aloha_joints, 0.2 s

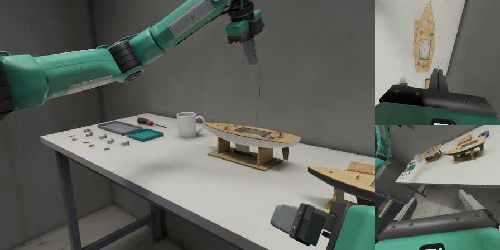R joints 44 21 -21 98 -88 87 -15, 608 -67 975, -2 90 -43, 89 -18 -42, 110. L joints 96 61 -65 78 -115 107 143, 653 575 1116, 28 27 -92, 66 65 39, 1. Torso joints 537. Camera 477 -300 1153, -2 97 -25, 100 1 -4
[1.671, 1.067, -1.134, 1.368, -2.001, 1.871, 2.496, 0.01, 0.772, 0.370, -0.364, 1.703, -1.530, 1.518, -0.265, 1.00, 0.537]

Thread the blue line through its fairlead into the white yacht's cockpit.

[1.602, 1.158, -1.126, 1.443, -1.972, 1.821, 2.500, 0.04, 0.772, 0.370, -0.364, 1.703, -1.530, 1.518, -0.265, 1.00, 0.537]
